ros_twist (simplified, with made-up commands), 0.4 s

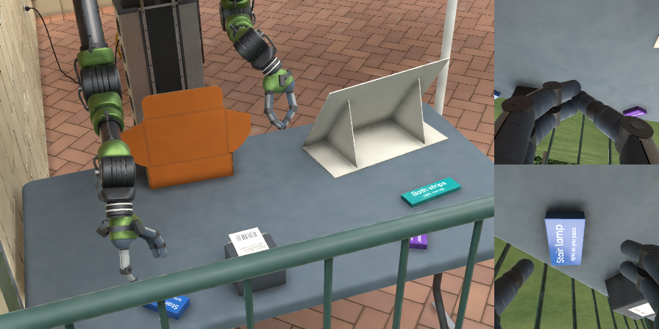R 724 -233 837, 20 30 -93, -78 63 3, 87, tips 0 -52 146, 12 51 147, -12 51 147. L 385 230 926, 53 -13 -84, 8 99 -10, 0, tips 0 4 145, 12 -5 146, -12 -5 146. Base. Camera 1864 -319 1876, -79 23 -57, 32 95 -5

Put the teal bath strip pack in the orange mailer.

right_twist: {linear: {x: 0.000, y: 0.000, z: 0.000}, angular: {x: 0.00, y: 0.00, z: 0.00}}
right_gripper: {position: 0.087}
right_thumb: {thumb_x: 0.000, thumb_y: 0.000, thumb_z: 0.000}
right_index: {index_x: 0.000, index_y: 0.000, index_z: 0.000}
right_middle: {middle_x: 0.000, middle_y: 0.000, middle_z: 0.000}
left_twist: {linear: {x: 0.000, y: 0.000, z: 0.000}, angular: {x: 0.00, y: 0.00, z: 0.00}}
left_gripper: {position: 0.000}
left_thumb: {thumb_x: 0.000, thumb_y: 0.000, thumb_z: 0.000}
left_index: {index_x: 0.000, index_y: 0.000, index_z: 0.000}
left_middle: {middle_x: 0.000, middle_y: 0.000, middle_z: 0.000}
cmd_vel: {linear: {x: 0.103, y: 0.005}, angular: {z: 0.012}}
